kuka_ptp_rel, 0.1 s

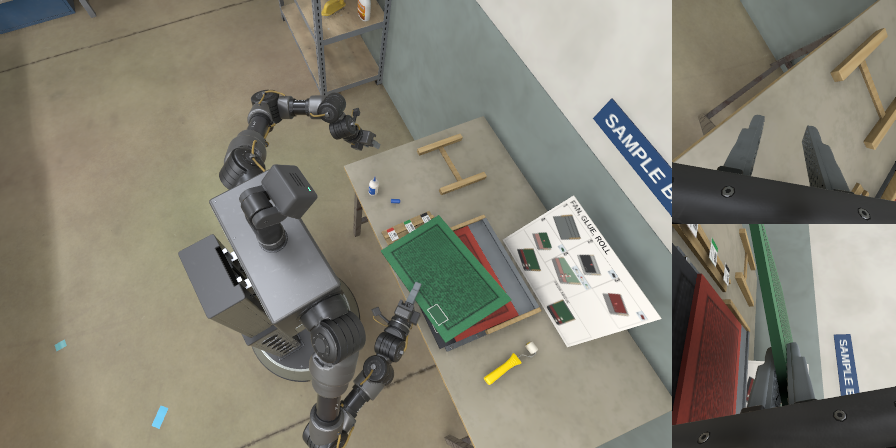R joints -34 29 0 134 -12 -1 103, 379 -230 926, 86 52 -1, -10 17 98, 8. L joints 46 53 -49 111 -67 -40 -22, 570 328 876, 57 -11 -82, 45 -79 42, 40. Torso joints 739. Base. Camera 37 -358 2161, 17 34 -92, 86 -51 -3

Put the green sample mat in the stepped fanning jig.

R: PTP_REL {A1 -1.43, A2 -1.30, A3 -0.55, A4 -4.03, A5 0.62, A6 4.69, A7 0.16}
R: GRIP(0.0)
L: PTP_REL {A1 0.03, A2 -0.06, A3 -0.01, A4 -0.05, A5 -0.04, A6 -0.02, A7 0.01}
